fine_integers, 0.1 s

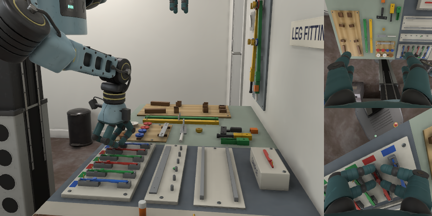R 270 -159 13, -7 4 -100, 44 90 0, 8, tips 19 -12 109, 19 12 109, -19 12 109, -19 -12 109. L 434 125 409, 0 0 -100, 0 -100 0, 112, tips 19 66 131, 19 -66 131, -19 -66 131, -19 66 131. Base. Camera 515 -957 316, -13 97 -23, 99 13 -1
26996,-15941,1253,-6920,-29827,-316,792,1860,-1214,10947,1857,1198,10917,-1857,1211,10887,-1857,-1168,10891,43403,12526,40893,-31403,-3,21,11170,1857,6611,13104,1857,-6609,13104,-1857,-6610,13103,-1857,6614,13101,0,0,0

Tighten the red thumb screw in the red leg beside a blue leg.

26823,-17216,1357,2954,-30398,121,821,1860,-1228,10956,1857,1143,10868,-1857,1167,10886,-1857,-1125,10891,43395,12520,40896,-31394,-3,15,11170,1857,6611,13104,1857,-6609,13104,-1857,-6610,13103,-1857,6614,13101,-9,-1,2
